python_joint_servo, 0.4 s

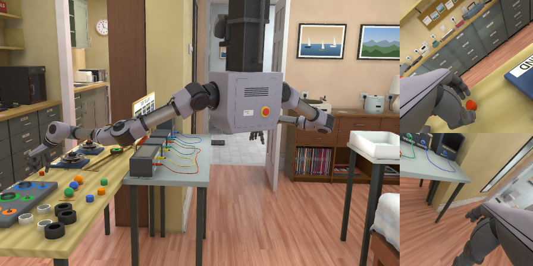R joints -20 62 132 33 -63 41, 415 -396 52, 0 0 -100, 100 0 0, 96, tips 15 -12 123, 26 105 124, 5 106 125, -16 106 122, -40 102 103. L joints 24 57 48 31 -56 32, 417 836 28, 0 0 -100, -50 -87 0, 33, tips 15 -24 124, 23 -71 125, 5 -72 125, -11 -40 66, -27 -37 59. Torso joints 387. Base. Camera -1268 873 555, 87 -45 -22, -45 -89 2
right.servo_j([-0.347, 1.074, 2.303, 0.568, -1.105, 0.717])
right.gripper.move(0.096)
right.move_thumb(0.015, -0.012, 0.123)
right.move_index(0.026, 0.105, 0.124)
right.move_middle(0.005, 0.106, 0.125)
right.move_ring(-0.016, 0.106, 0.122)
right.move_little(-0.040, 0.102, 0.103)
left.servo_j([0.421, 0.995, 0.839, 0.546, -0.978, 0.561])
left.gripper.move(0.033)
left.move_thumb(0.015, -0.024, 0.124)
left.move_index(0.023, -0.071, 0.125)
left.move_middle(0.005, -0.072, 0.125)
left.move_ring(-0.011, -0.040, 0.066)
left.move_little(-0.027, -0.037, 0.059)
torso.move(0.387)
base.move(0.000, 0.000, 0.000)

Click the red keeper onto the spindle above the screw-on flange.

left.servo_j([0.435, 0.975, 0.803, 0.530, -0.950, 0.550])
left.gripper.move(0.023)
left.move_thumb(0.015, -0.029, 0.124)
left.move_index(0.023, -0.066, 0.125)
left.move_middle(0.005, -0.064, 0.125)
left.move_little(-0.027, -0.038, 0.060)
